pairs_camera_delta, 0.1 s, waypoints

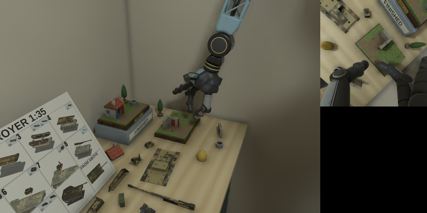R 132 17 1064, -28 84 46, -37 -54 76, 27, tips 0 -26 176, 30 125 157, 0 24 178, -30 124 157. Camera 610, -1 -88 -47

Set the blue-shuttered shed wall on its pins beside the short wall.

position x=+15 y=+1 z=-3 rotation rx=+1.1 ry=-6.9 rz=-6.2 grip=+1 thumb thumb_x=+0 thumb_y=+1 thumb_z=+1 index index_x=+0 index_y=-1 index_z=+0 middle middle_x=+0 middle_y=+0 middle_z=+0 ring ring_x=+0 ring_y=-1 ring_z=+1
